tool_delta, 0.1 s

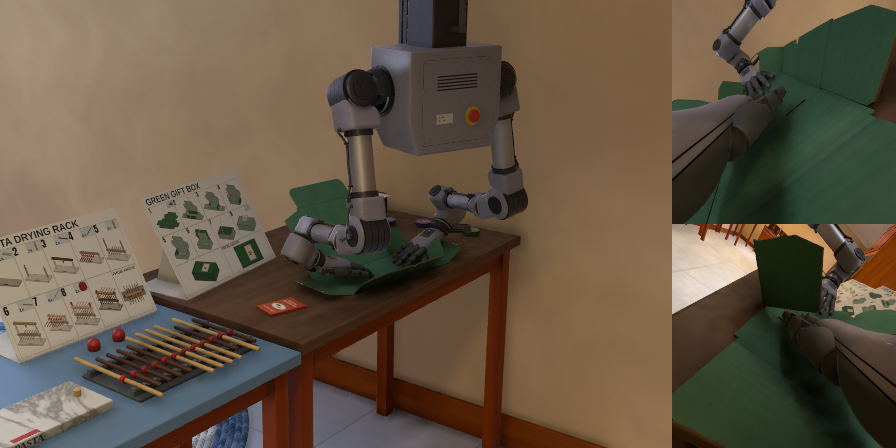R 265 947 2692, -17 97 -14, -70 -22 -68, 33, tips 56 104 74, 31 147 92, 5 158 95, -21 148 94, -44 122 85. L 27 937 2488, 23 96 18, -77 29 -57, 22, tips 56 -104 75, 29 -135 105, 5 -146 110, -20 -141 102, -45 -123 84. Base. Camera 1707, 0 28 96, 100 0 0

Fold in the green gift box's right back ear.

R503499509507501501484t500500500i499491511m500489512r501493508l500500501 L513511480494498491487t500500500i499505504m500521514r500497496l500499499 B500500500
